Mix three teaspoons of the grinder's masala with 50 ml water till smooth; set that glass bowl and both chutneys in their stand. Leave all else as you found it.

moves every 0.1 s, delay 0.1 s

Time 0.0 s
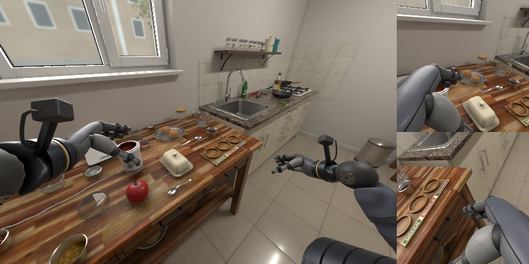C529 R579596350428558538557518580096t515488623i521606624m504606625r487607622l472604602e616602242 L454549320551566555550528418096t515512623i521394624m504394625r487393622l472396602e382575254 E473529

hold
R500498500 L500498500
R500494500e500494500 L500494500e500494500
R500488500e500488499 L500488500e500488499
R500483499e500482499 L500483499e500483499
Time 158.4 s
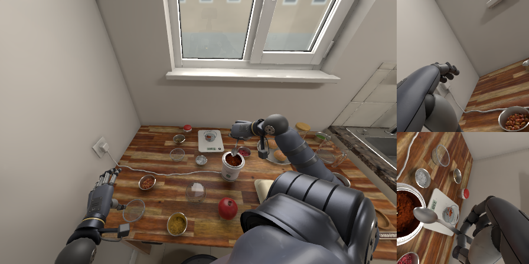C541 R547611365520584551406503533000t519535606i519553608m507544564r490543557l478542552e604605281 L423626310498576565524564427096t515523617i521383617m504383618r487382615l473388597e427632185 E463541

hold
hold
hold
R495503500502498499500
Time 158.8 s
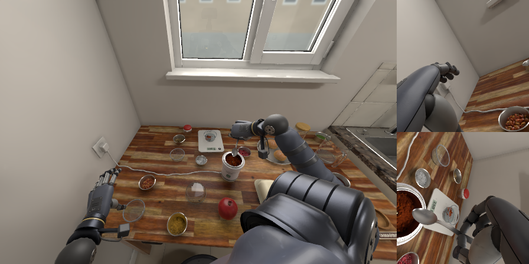C541 R547611365520584551406503533000t519535606i519553608m507544564r490543557l478541552e604605281 L423626310498576565524564427096t515523617i521383617m504383618r487382615l473388597e427632185 E463541

R491506500504495499500
R489507500504494499500
R490507500504495499500
R494511501503497499500
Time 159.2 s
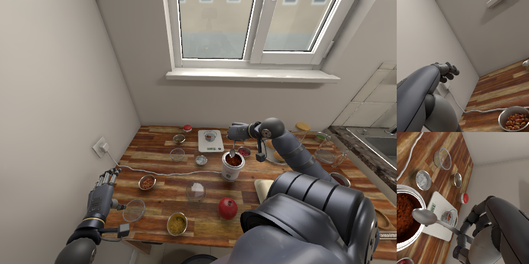C541 R543613366518581556404503527000t519535606i519553608m507544564r490543557l478541552e603605280 L423626310498576565524564427096t515523617i521383617m504383618r487382615l473388597e427632186 E463541

R498517500
R500518500
R500517500
R500515500499500501500
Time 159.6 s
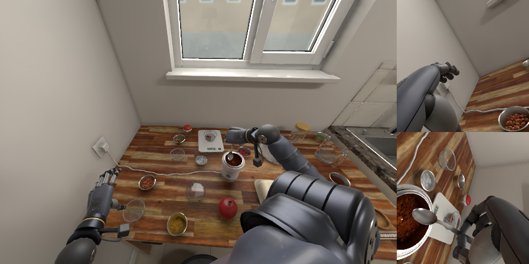C541 R542620366518580558403503525000t519535606i519553608m507544564r490543557l478541552e602607277 L423626310498576565524564427096t515523617i521383617m504383618r487382615l473388597e427632185 E463541

R500514500498500501500
R501512501497500501500
R501511502496500501500
R501509502493500502500
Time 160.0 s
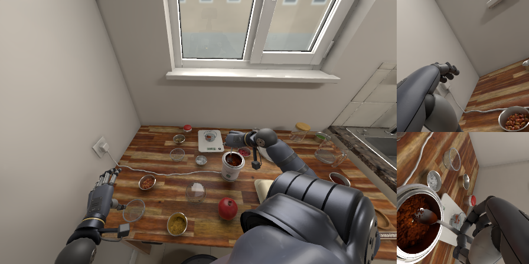C541 R542626366517582555403503525000t519535606i519553608m507544564r490543557l478541552e602608275 L423626310498576565524564427096t515523617i521383617m504383618r487382615l473388597e427632186 E463541

R500507502490500503500
R501506502489500503500
R501506501489500503500
R500506499490500503500
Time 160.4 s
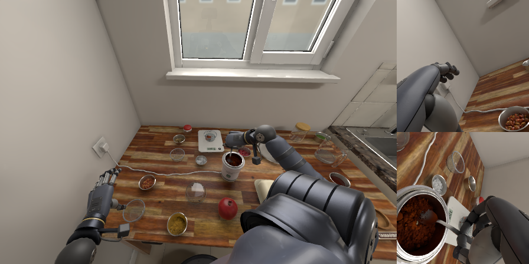C541 R542629367513590543403502525000t519535606i519553608m507544564r490543557l478541552e602607280 L423626310498576565524564427096t515523617i521383617m504383618r487382615l473388597e427632185 E463541

R499505497493500502500
R499503496495500502500
R499503496495500502500
R499502497496500501500
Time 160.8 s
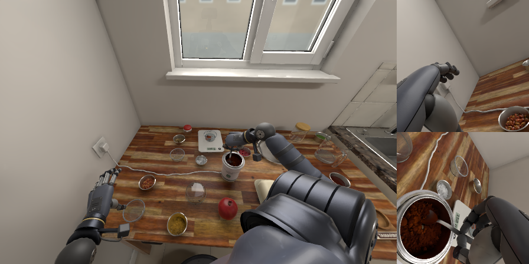C541 R542631365510594534403502525000t518535606i519553608m507544564r490543557l478541552e602606282 L423626310498576565524564427096t515523617i521383617m504383618r487382615l473388597e427632185 E463541

R499502499497500500500
R500501501496500501500
R501500503494500502500
R501500504492500503500
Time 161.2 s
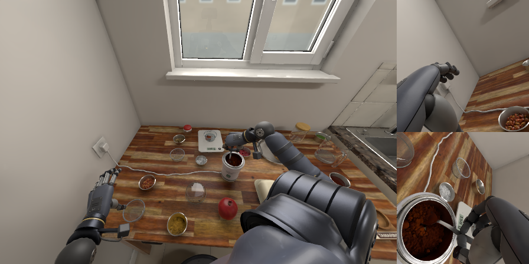C541 R542632365508596526403501525000t518535606i519553608m507544564r490543557l478541552e603605284 L423626310498576565524564427096t515523617i521383617m504383618r487382615l473388597e427632186 E463541

R502501505490500503500
R502501506487500503500
R502501506485500504500
R502501507485500505500
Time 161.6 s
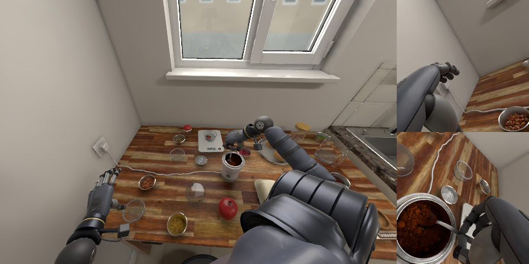C541 R542633366504599510403501525000t518535606i519553608m507544564r490543557l478541552e602602291 L423626310498576565524564427096t515523617i521383617m504383618r487382615l473388597e427632186 E463541

R501501507485500505500
R501500507485500505500
R502499506485500504500
R502498506487500503500
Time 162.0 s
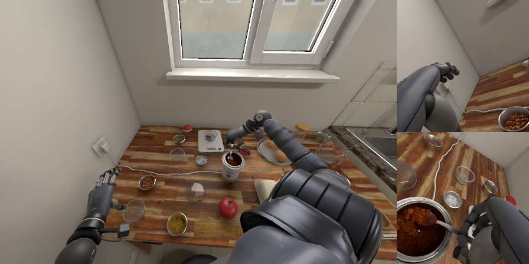C541 R543633368496599487403500525000t518535606i519553608m507544564r490543557l478541552e600599300 L423626310498576565524564427096t515523617i521383617m504383618r487382615l473388597e427632185 E463541

R502497505490500503500
R501498503
Rt499504498i501495497m500500499r499500499l501501500
R500499499500500500500
